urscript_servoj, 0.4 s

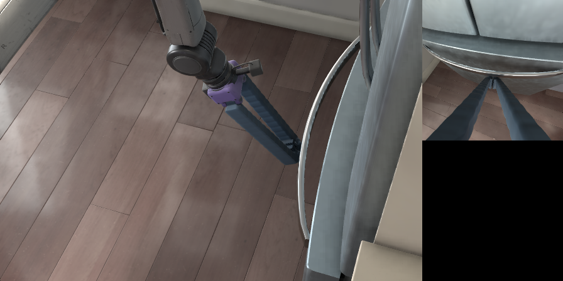R joints 58 61 105 -117 23 -5, 347 -773 637, -9 -51 -85, -89 43 -17, 0. Torso joints 143. Camera -577 -310 1903, 61 -18 -77, -31 -95 -2
servoj([1.0102, 1.0664, 1.8402, -2.0371, 0.4015, -0.0863])
rq_move(255)
set_torso([0.143])

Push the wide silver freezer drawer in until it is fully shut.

servoj([1.0668, 1.0796, 1.7981, -2.0486, 0.3909, -0.1328])
